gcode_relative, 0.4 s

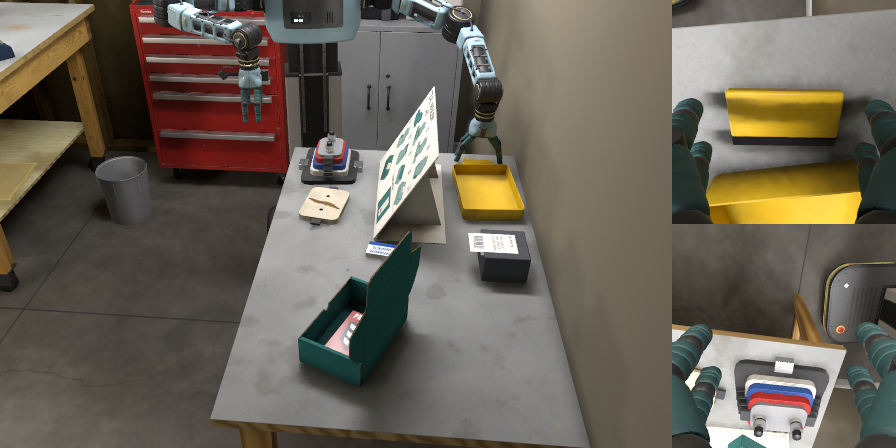R 453 -197 1002, 0 0 -100, -100 2 0, 102, tips 18 -59 131, 19 59 131, -19 59 132, -19 -59 131. L 494 497 833, -1 0 -100, 25 97 -1, 112, tips 19 66 131, 19 -66 131, -19 -66 131, -19 66 131. Base. Camera 2232 -62 1826, -82 5 -58, 7 100 -1

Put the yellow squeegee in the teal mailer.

T1 G91 G1 X0.0 Y0.0 Z0.0 A0.0 B0.0 C0.0 S102.2
T2 G91 G1 X0.1 Y0.1 Z-9.8
